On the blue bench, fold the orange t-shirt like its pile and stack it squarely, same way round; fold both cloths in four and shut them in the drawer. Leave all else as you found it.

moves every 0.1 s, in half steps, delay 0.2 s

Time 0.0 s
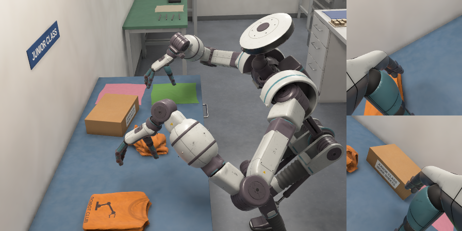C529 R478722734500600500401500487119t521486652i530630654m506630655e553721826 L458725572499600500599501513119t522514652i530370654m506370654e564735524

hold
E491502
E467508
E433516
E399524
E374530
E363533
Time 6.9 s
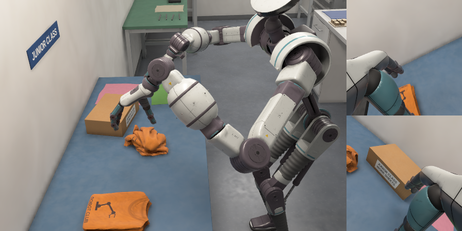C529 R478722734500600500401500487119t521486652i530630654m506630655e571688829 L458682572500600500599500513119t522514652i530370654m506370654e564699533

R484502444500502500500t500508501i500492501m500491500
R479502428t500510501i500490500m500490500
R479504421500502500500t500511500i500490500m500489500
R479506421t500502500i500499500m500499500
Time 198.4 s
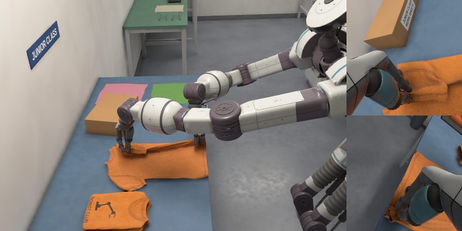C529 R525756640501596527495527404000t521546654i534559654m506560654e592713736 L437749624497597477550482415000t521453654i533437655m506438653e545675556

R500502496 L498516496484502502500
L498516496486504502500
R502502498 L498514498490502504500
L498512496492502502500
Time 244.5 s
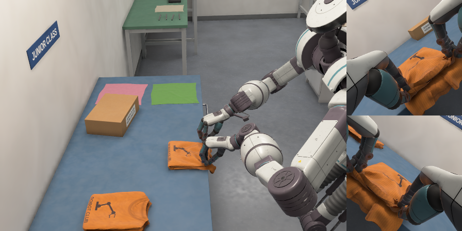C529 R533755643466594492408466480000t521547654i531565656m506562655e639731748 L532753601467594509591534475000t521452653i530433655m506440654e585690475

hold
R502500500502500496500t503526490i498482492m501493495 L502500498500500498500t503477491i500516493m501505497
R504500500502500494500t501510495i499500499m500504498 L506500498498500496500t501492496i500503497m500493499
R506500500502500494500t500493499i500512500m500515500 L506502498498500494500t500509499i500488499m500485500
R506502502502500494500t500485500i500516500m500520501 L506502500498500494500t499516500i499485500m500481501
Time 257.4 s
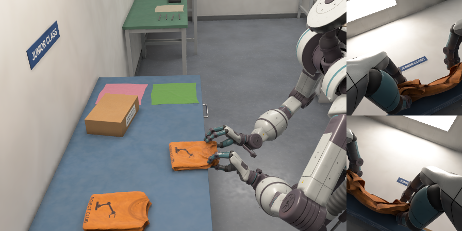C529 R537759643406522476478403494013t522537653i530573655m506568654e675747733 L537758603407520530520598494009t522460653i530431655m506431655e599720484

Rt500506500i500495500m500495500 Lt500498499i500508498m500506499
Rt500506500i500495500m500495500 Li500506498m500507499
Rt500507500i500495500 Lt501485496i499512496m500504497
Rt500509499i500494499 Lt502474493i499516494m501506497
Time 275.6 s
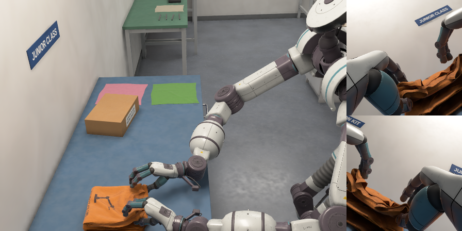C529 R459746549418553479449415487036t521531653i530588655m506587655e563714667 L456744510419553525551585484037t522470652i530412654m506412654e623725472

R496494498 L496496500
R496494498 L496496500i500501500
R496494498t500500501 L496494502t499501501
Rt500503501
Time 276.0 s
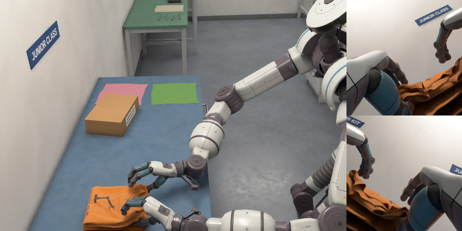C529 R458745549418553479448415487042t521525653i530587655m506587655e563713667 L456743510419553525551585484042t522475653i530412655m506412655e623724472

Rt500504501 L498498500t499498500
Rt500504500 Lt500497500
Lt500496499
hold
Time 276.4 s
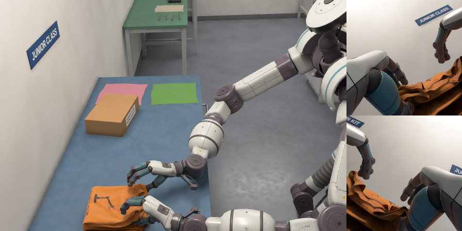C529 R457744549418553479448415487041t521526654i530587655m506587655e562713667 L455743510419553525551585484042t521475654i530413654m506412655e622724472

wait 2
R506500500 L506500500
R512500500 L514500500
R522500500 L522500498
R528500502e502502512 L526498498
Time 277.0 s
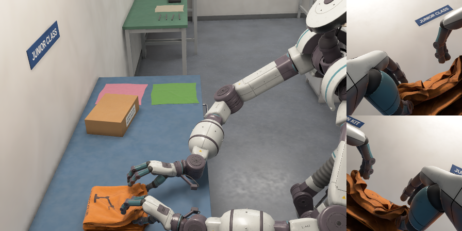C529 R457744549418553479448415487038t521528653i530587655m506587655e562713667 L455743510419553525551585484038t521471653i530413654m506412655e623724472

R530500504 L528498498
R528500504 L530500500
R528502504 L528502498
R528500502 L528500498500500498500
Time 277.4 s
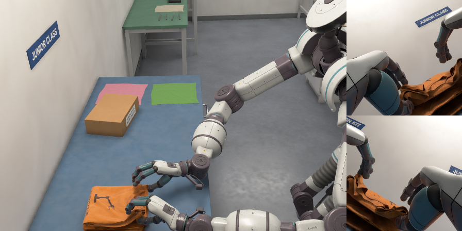C529 R463744549418553478449415487038t521528653i530587655m506587655e563714670 L461742510419553525551585484038t521471653i530413654m506412655e628725470

R528500502500500498500 L528498496
R528500504e502500514 L530498496
R528498504502500496500 L528500494500502498500
R528496504 L526496496498502496500
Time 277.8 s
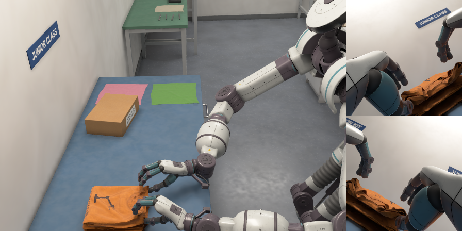C529 R469744549418554478448416487038t521528653i530587655m506587655e565716672 L467742509419554525551584484038t521471653i530413654m506413655e634725468

R526496506502500494500 L526496494498500494500
R526494508502500494500 L526494494498500494500
R524490512502500494500 L526492494498500494500
R524494514502500494500 L524492496498500494500
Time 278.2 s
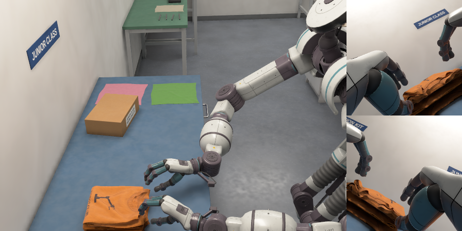C529 R475744550420556479446417486038t521529653i530587655m506587655e565716676 L473742508421556525554583483038t521471653i530413654m506413655e639723465

R520492512502500494500e498494520 L522494496498500494500
R518494510502500494500e496492516 L516492496500500494500
R512494508 L512494496
R508496506500500498500 L508496496500500498500
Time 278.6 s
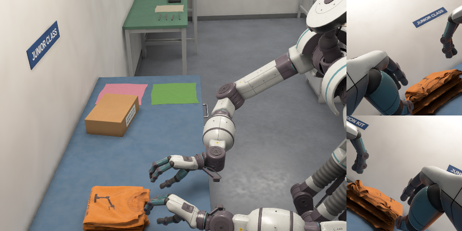C529 R480742553423560480442420485038t521529653i530587655m506587655e566716680 L478740507423560524557580482038t521471653i530413654m506413655e643720461

L506500498
hold
R500500500 L500500500
hold
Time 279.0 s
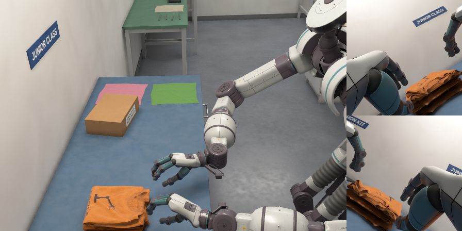C529 R482741554424561480441421484038t521529653i530587655m506587655e566716682 L480740506425561524559579482038t521471653i530413654m506413655e645718460

R500498502 L496498500498500498500
R506492512502500496500 L488496502496502490500
R512484526502500490500 L478492502494502480500
R516476544504502486500e496478546 L474488500494502476500
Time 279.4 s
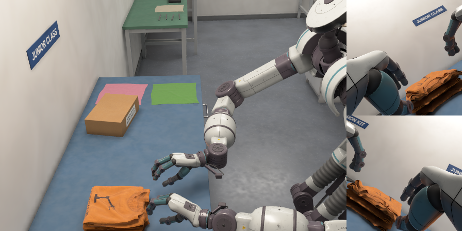C529 R482741555424562480440421484038t521529653i530587655m506587655e566716682 L479740506425563523560578481038t521471653i530413654m506413655e645717459

R520474556504502484500e494470554 L478490498494502478500
R520472556504502482500 L480490498494502480500
R516474552506502482500 L484492498494502480500e456420478
R512476550506500484500 L484492498494500480500
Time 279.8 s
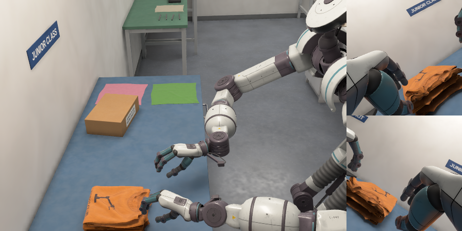C529 R486736564430569482433428483038t521529653i530587655m506587655e565712691 L475738506436574521571567477038t521471653i530413654m506413655e635701452

R510482550504502486500 L484496498494500480500
R508484548502502488500e500476542 L484496498494502482500
R506482548502502488500e500470542 L484494498494502482500e462450498
R504480558504502486500e504468550 L482496498492502478500e460468506
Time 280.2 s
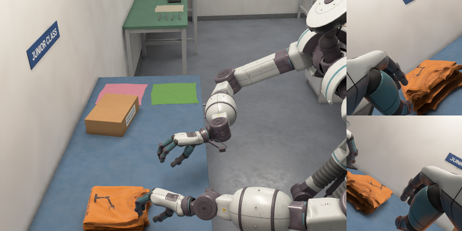C529 R490732576439578485425437482038t521529653i530587655m506587655e566705703 L471737506448584517580554473038t521471653i530413654m506413655e624683449

R506478568504502484500e508466556 L478498502492502474500
R506478574504502484500e510464562 L480502502492502476500
R504478576504502484500e514462560 L486506502494502480500
R502480576504504484500e516460558 L492514500496500486500
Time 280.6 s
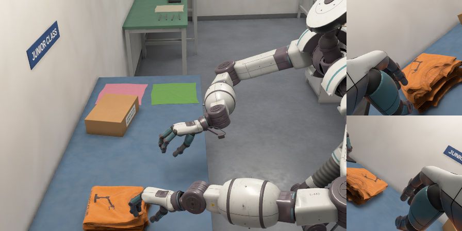C529 R492728590447584488418445482038t521529653i530587655m506587655e567698715 L468738505463592513587539470038t521471653i530413654m506413655e615678451

R500482574504504484500e516460558 L494520500496500492500
R500488574504502482500e518464556 L498530500498500494500
R496490576504502482500e522464556 L498532500
R494490578504504484500e524464554 L498530500
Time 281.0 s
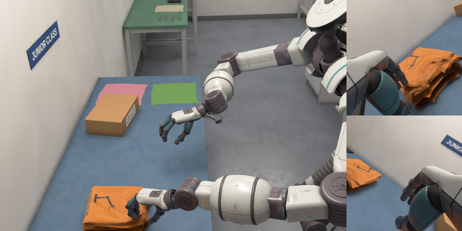C529 R493724606457590491412456482038t521529653i530587655m506587655e571691727 L467742505471595511590531468038t521471653i530413654m506413655e611679453

R496496578504504484500e526466550 L500530500
R494498576504504484500e526468548 L502526500
R492496576502506484500e526470546 L502518500
R492500578502506482500e526472542 L502514500
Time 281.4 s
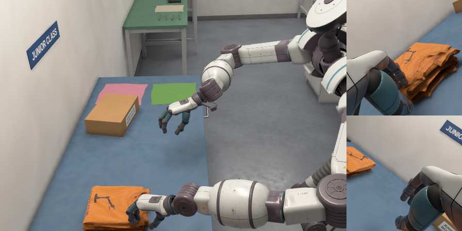C529 R492724620466594494408465483038t521529653i530587655m506587655e576685736 L467748505471595511590531469038t521471653i530413654m506413655e611680454

R492498576502506484500e526472540 L500504500
R490498568502504486500e524474534 L500496500498500498500
R490502560502504488500e520480526 L500488500
R492498546502504490500 L498476500i500501500
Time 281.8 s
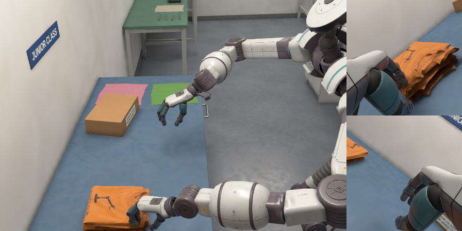C529 R492723636476597496404476487038t521529653i530587655m506587655e582679745 L467749505470595511590532469039t521471653i530412654m506413655e611681454

R496498532502502492500 L500468500
R498498514 L504462502
L508464502
L512464502
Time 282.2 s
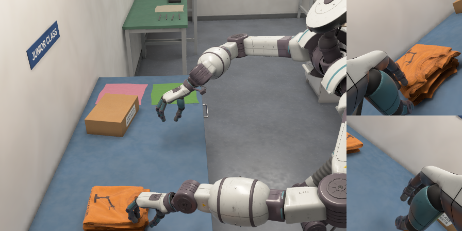C529 R491723645483598498402483488038t521529653i530587655m506587655e585676750 L467743505471595510590531468038t521471653i530413654m506413655e611680453

L514466502
L510476502
R500500502
hold
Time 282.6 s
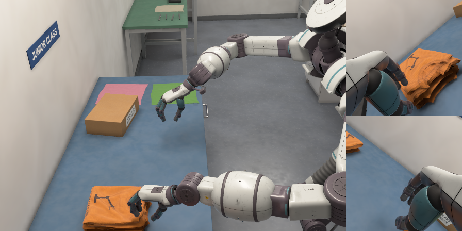C529 R490723645483598498402483488038t521529653i530587655m506587655e585676750 L469736506471595510590531468038t521471653i530413654m506413655e614677451

hold
L512488508
L526472520500498498500
L542456538500496496500
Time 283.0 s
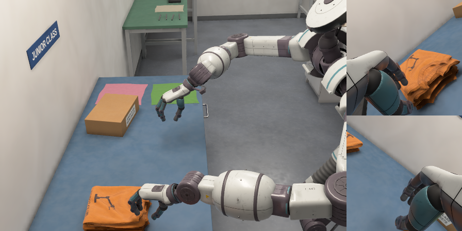C529 R490723646483599498402483488038t521529653i530587655m506587655e585676750 L470736506471595510590531468038t521471653i530413654m506413655e614676451

L550450554498494494500
L548458570498494494500e508484494
L542472582498494494500
L534484590498496494500
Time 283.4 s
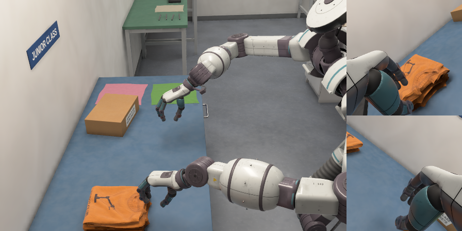C529 R491723645483598498402483488038t521529653i530587655m506587655e585676750 L480726517474596508592528472038t521471653i530413654m506413655e618673448

L528488592498496494500
L522490594498496494500
L518494598500496494500e452520526
R500500500 L512496598500494494500e444520532
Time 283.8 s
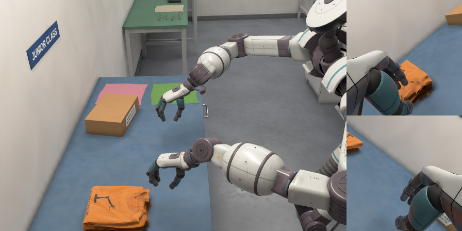C529 R490723645483599498402483488038t521529653i530587655m506587655e585676750 L486723533477597506594524475038t521471653i530413654m506413655e615674450

L508496598498494494500
L506498600498496496500
L502502598498496496500
L500502598500494496500e432528556
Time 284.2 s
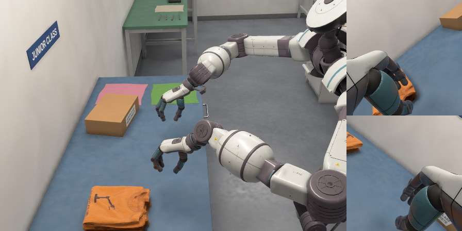C529 R490723645483598498402483488038t521529653i530587655m506587655e585676750 L489722554480598505595520478038t521471653i530413654m506413655e604679457

L498502598500494498500e432524558
L496502588498496498500e438522558
L496506576498496498500e448522554
L494504558e460514544
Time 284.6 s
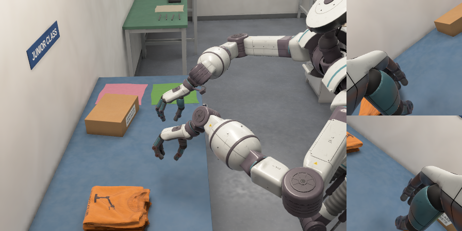C529 R490723645483599498402483488038t521529653i530587655m506587655e585676750 L490723574482598504597518482038t521471653i530413654m506413655e590685469

L496504540500498500500
L496500518
L500500506
hold
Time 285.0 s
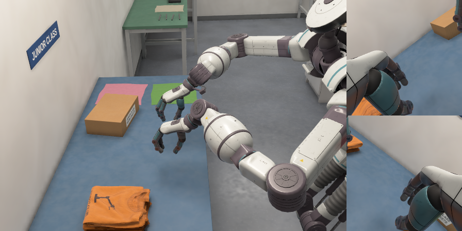C529 R490723646483599498402483488038t521529653i530587655m506587655e585676750 L489723585483598503597517484038t521471653i530413654m506413655e581689478

hold
E498500
E483499
E455498
E421496
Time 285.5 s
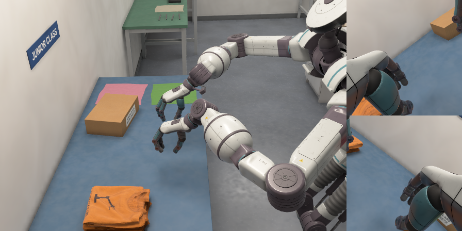C529 R490723645483598498402483488038t521529653i530587655m506587655e585676750 L489723585483598503597518484038t521471653i530413654m506413655e581689479

E390495
E368494
E360493
E365493
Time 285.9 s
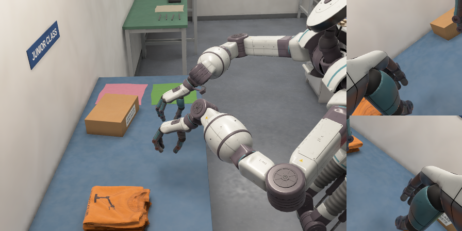C529 R490723645483598498402483488038t521529653i530587655m506587655e585676750 L489723585483598503597518484038t521471653i530413654m506413655e581689479

E385494
E417496
hold
hold
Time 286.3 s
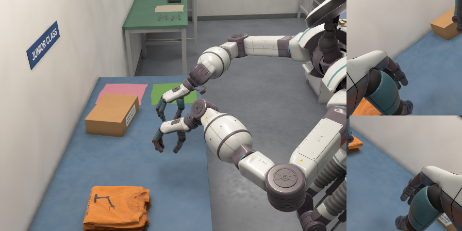C529 R490723645483598498402483488038t521529653i530587655m506587655e585676750 L489723585483598503597518484038t521471653i530413654m506413655e581689479

hold
hold
hold
hold
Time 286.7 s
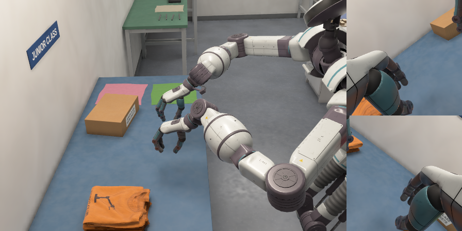C529 R490723645483598498402483488038t521529653i530587655m506587655e585676750 L489723585483598503597518484038t521471653i530413654m506413655e581689479

hold
E504500
E523501
E554503
E589504
E618506
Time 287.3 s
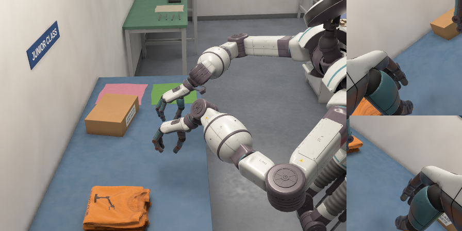C529 R490723645483598498402483488038t521529653i530587655m506587655e585676750 L489723585483598503597518484038t521471653i530413654m506413655e581689479

E636507
E640507
E630506
E606505
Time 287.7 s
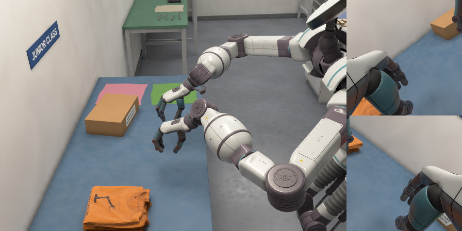C529 R490723645483598498402483488038t521529653i530587655m506587655e585676750 L489723585483598503597518484038t521471653i530413654m506413655e581689479

E572503
hold
hold
hold
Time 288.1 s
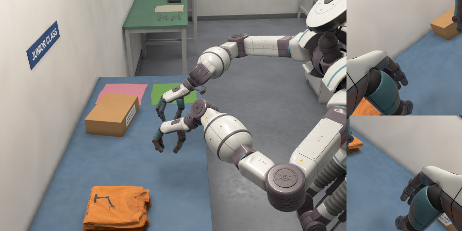C529 R490723645483598498402483488038t521529653i530587655m506587655e585676750 L489723585483598503597518484038t521471653i530413654m506413655e581689479

hold
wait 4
B500498500
B500496500
B500493500
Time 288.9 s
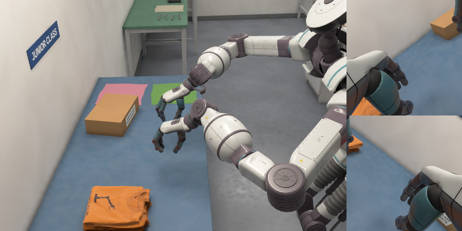C529 R490723645483598498402483488038t521529653i530587655m506587655e585676750 L489723585483598503597518484038t521471653i530413654m506413655e581689479

B500491500
B500489500
B500488500
B500486500
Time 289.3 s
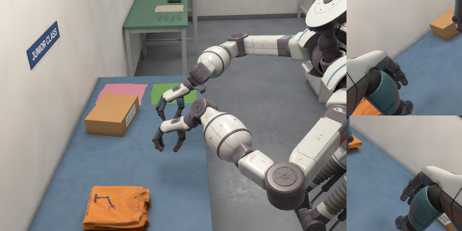C529 R490723648483598498402483488038t521529653i530587655m506587655e585676752 L489723588483598503597518484038t521471653i530413654m506413655e581689481

B500483500
B500481500
B500480500
B500478500
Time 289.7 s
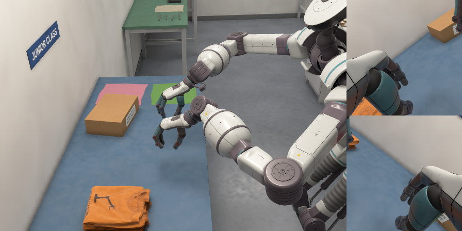C529 R491723654483598498402483488038t521529653i530587655m506587655e585676758 L489723594483598503597518484038t521471653i530413654m506413655e581689487

B500476500
B500474500
B500473500
B500471500
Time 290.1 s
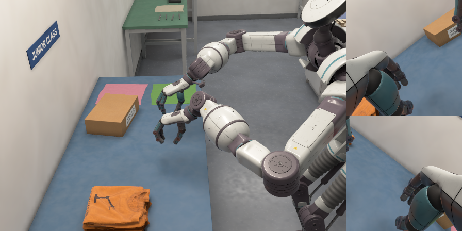C529 R491723664483598498402483488038t521529653i530587655m506587655e586676770 L489723604483598503597518484038t521471653i530413654m506413655e581689499

B500469500
B500468500
B500467500
B500466500
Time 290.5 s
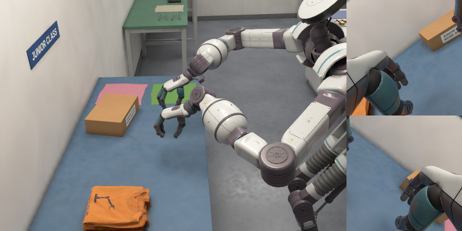C529 R491723675483598498402483488038t521529653i530587655m506587655e586676780 L489723615483598503597518484038t521471653i530413654m506413655e581689509

B500464500
B500463499
B500462499
B500461500
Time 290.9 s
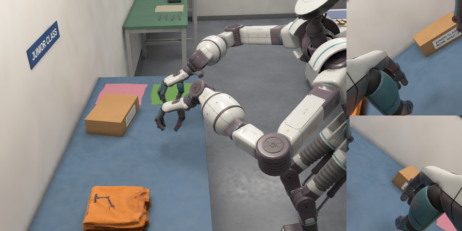C529 R491723690483598498402483488038t521529653i530587655m506587655e586676794 L490723630483598503597518484038t521471653i530413654m506413655e582689523

B500461500
B500460500
B500459500
B500459500
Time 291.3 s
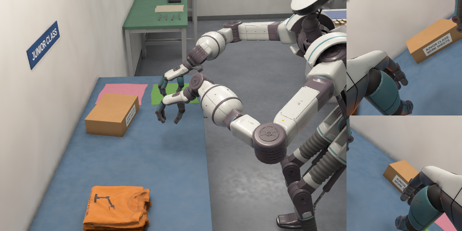C529 R492723709483598498402483488038t521529653i530587655m506587655e587676815 L490723649483598503597518484038t521471653i530413654m506413655e582689544

B500459500
B500458500
B500458500
B500458500
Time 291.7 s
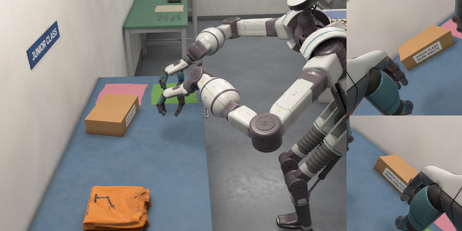C529 R492723724483598498402483488038t521529653i530587655m506587655e587676828 L490723664483598503597518484038t521471653i530413654m506413655e582689557

B500458500
B500458500
B500459500
B500459500
